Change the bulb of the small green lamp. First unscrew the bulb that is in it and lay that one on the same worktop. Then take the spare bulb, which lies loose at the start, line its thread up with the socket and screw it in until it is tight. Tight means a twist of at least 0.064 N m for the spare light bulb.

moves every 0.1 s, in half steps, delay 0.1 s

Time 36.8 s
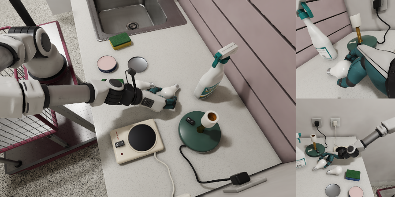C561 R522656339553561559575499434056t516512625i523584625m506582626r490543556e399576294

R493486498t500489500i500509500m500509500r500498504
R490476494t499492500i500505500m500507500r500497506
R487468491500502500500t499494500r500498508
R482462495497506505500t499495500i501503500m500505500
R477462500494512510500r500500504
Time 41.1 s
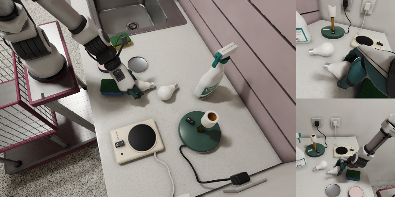C561 R492655348539590521535507406055t515511625i524582626m506581625r490540566e405530358

Rm500499500r500500499
Rt500505499i500495499m500496499r500500497
Rt500510499i500495499m500495499
Rr500500497
Rt501512499i499494500m500493499r500500497
hold
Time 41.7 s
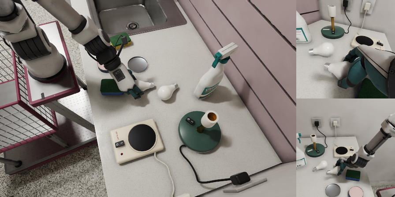C561 R492655348539590521535507406053t515512624i524579625m506580625r490540562e405530358

Rr500500497
Rr500501497
hold
R496492501i500494499r500501497
R498484501
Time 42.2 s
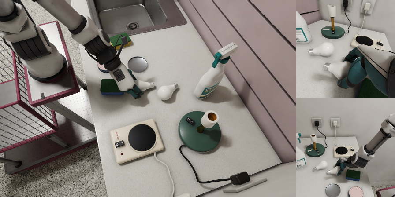C561 R492655348539590521535507406052t515512624i523579625m506579625r490541558e405530359

R501474498496496499500
R505466496494492500500r500501499
R512458490490484501500
R521454486486474502500
R530454479480466503500
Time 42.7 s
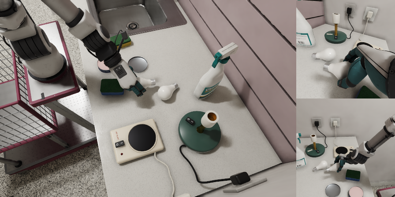C561 R495647346536591519545500411052t515512624i524579625m506579625r490542556e400527367

R537454475476460504500
R541456474476458503500
R541456474476458503500e499504482
R542454472474456503500e500504479
R544452471472456504500e505504480
